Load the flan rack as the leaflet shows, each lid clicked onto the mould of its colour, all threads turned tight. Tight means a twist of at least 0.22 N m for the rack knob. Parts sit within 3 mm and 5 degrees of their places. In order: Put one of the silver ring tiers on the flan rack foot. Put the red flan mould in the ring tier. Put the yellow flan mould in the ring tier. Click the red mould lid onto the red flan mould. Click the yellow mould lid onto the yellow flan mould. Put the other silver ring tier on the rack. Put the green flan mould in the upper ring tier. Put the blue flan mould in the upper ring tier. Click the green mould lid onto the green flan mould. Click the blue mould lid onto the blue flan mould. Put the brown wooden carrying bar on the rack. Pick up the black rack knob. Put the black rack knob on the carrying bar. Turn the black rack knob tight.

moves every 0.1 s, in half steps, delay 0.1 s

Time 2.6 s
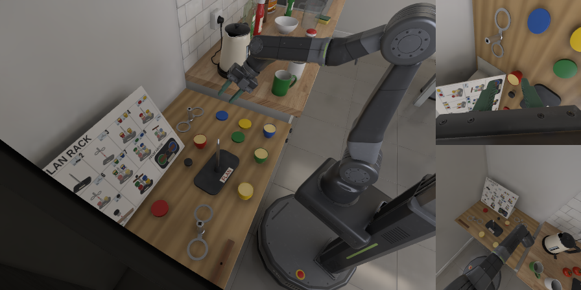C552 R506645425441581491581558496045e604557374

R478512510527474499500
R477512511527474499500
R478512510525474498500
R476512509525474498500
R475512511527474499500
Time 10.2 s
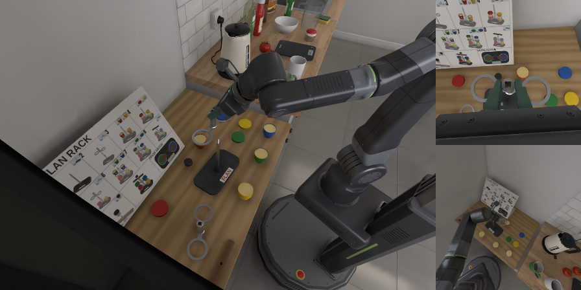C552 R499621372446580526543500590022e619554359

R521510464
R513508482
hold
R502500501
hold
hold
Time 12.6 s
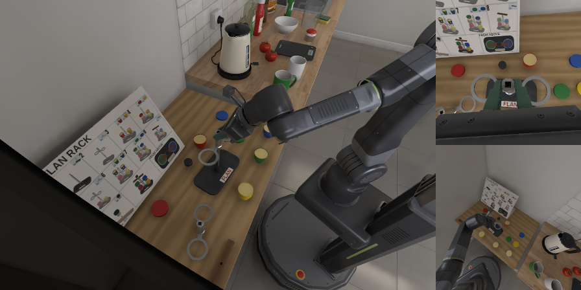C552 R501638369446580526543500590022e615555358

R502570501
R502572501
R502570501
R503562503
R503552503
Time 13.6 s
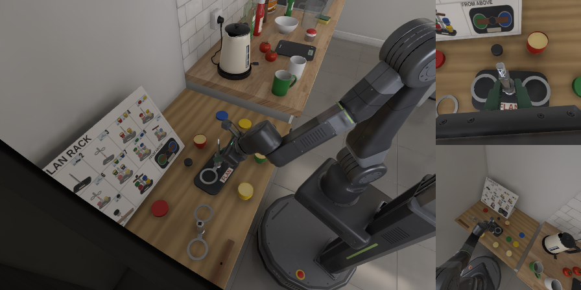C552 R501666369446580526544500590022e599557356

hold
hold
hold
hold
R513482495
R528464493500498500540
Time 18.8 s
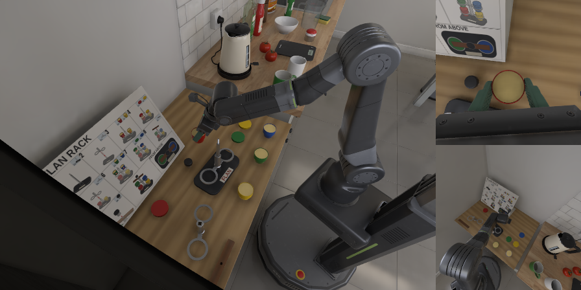C552 R481663394458590514532500595054e583563363

R494450451500536500500
R497458450500534500500
R500464447500534500500
R505474443500534500500
R506484439499534502500
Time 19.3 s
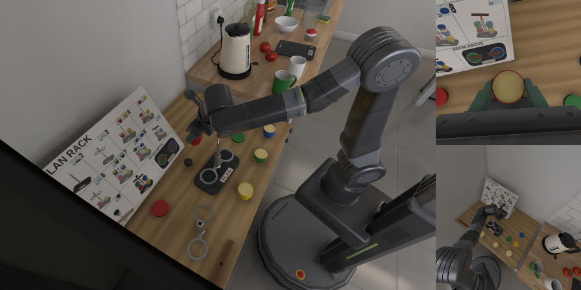C552 R480651380465590528562500578054e584563356

R513500440500536500500
R519512440500536500500
R527526442500534500500
R533538447500534500500
R539548459500532500500
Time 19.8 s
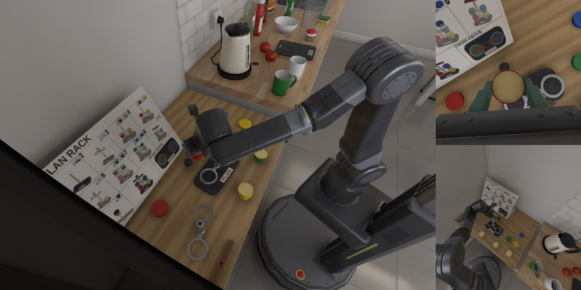C552 R484655363476589538585500553054e581565347

R543552469499528502500
R539546483499522502500
R528534493498514499500
R516516499498508499500
hold
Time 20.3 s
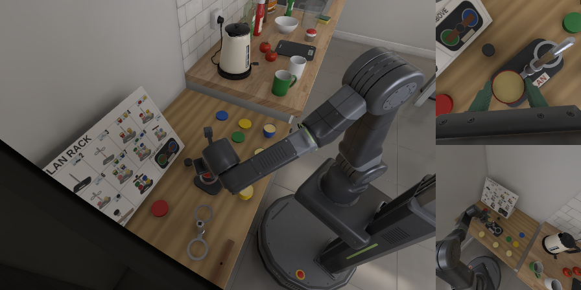C552 R493667357485590542594500534054e579566344

R502498501500500500500
hold
hold
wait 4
R500512500
R500524500
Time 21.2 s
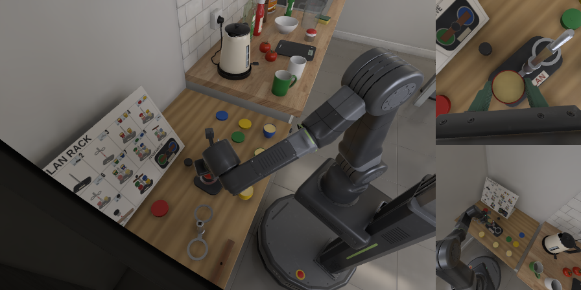C552 R493667357485590542594500534054e579566344

R502530501
R502532501
R502526501
R502518501500500500514
R502508501
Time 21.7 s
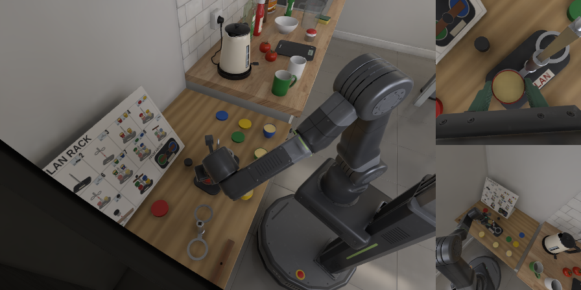C552 R493675357485590542594500534054e575569343

hold
hold
hold
hold
R506480492500498500500
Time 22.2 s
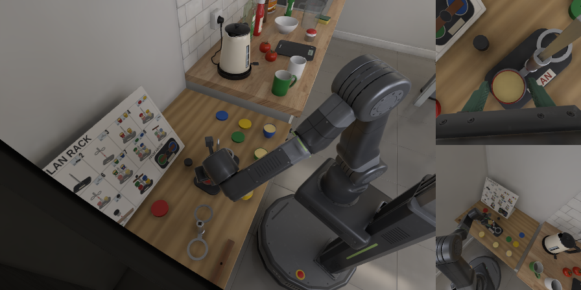C552 R493676357485589542594500534068e575569343

R510462483500494500509
R522454477500484500500
R531456475498472499500
R539466478498464499500
R542478480498462499500
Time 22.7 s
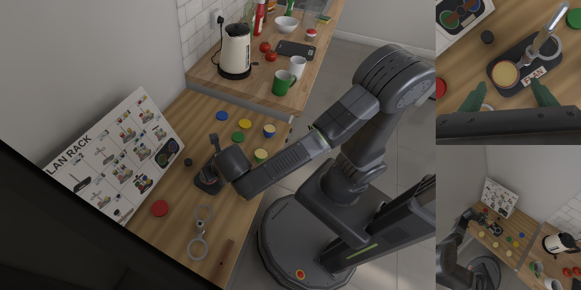C552 R499665351477590538585500552077e588562344

R543486483499464497500
R543492487499464497500
R543496487499464497500
R544500490498464499500
R544504490496464498500
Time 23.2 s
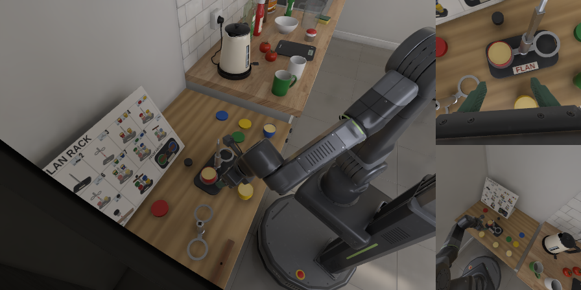C552 R511664346467590527562499578077e603557349

R544506490497464497500
R544510490499464497500
R546514491498464499500
R547518493498466499500
R546522495498468499500
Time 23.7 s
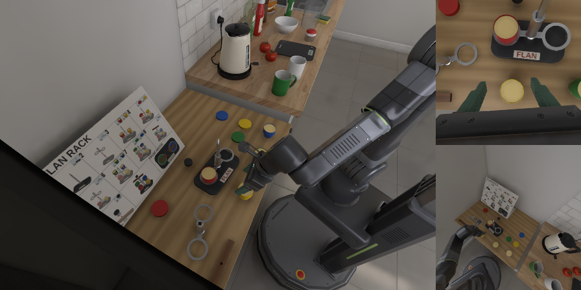C552 R525668343461591512529500596077e614555354

R537522495498476499500
R528518497499484497500
R514510498499490497500
hold
R501500503500500500500
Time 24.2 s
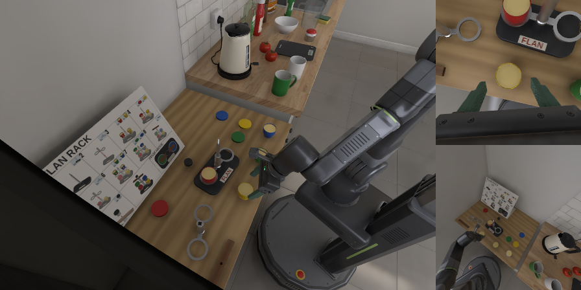C552 R530671342461592507518500598077e617554356

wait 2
R495512502
R490524502
R488532503
R487536505
R487532505
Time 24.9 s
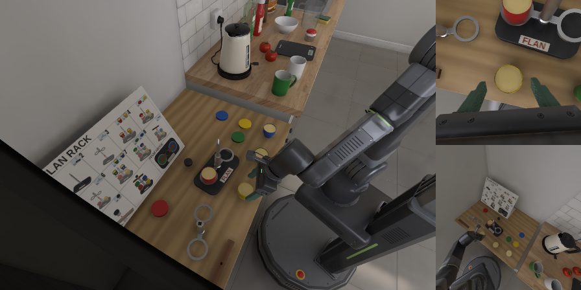C552 R527677343461592507518500598077e609556352

R489522504499500502460
R495512502499500502460
R499506502500500500460
hold
R502500501500500500460
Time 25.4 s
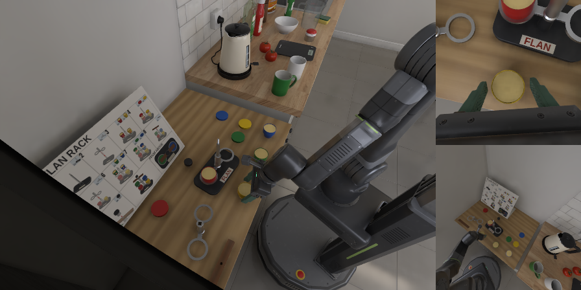C552 R525682343461592507518500598055e605557350

R502500501500500500490
R502500501500502500490
R501500503500502500490
hold
hold
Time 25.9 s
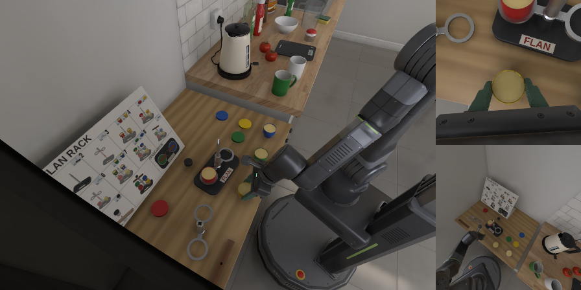C552 R525682343461592508518500598054e605557350

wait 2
R499480502500498500500
R498460508500496500500
R494446528500492500500
R487440551500488500500
R480448572500484500500
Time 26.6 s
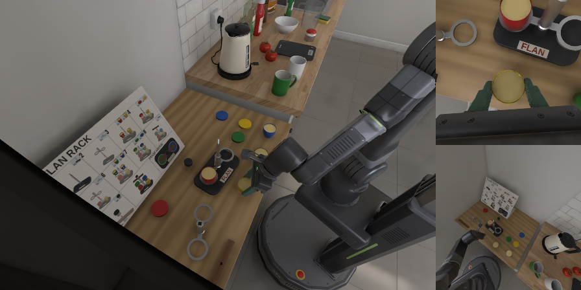C552 R524673348461592505514500599054e614555356

R474462585500482500500
R466474588502480501500
R461484588502480501500
R460496581502484501500
R459504569502488501500
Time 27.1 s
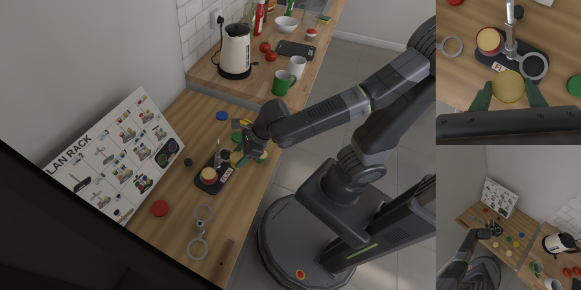C552 R516665370460592498496501600054e610555360

R465508552502490501500
R474510532
R489506515500498500500
R497502505
hold
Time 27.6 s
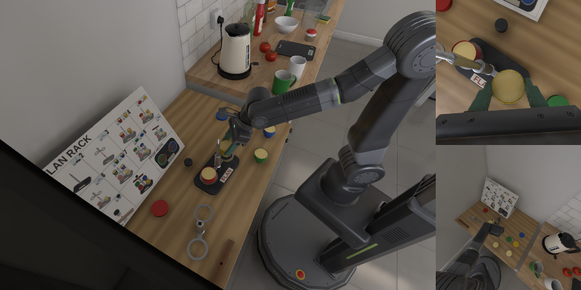C552 R509667380460592495489500599054e602557362

hold
R503510499
R503524499
R502532501
R502532501
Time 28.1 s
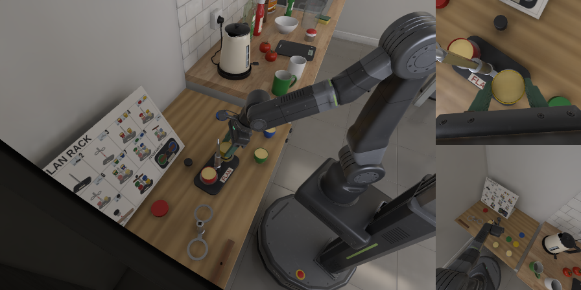C552 R509672380460592496489500599054e599557362

R502526501
R502518501502500501514
hold
R503500499500500500500
hold
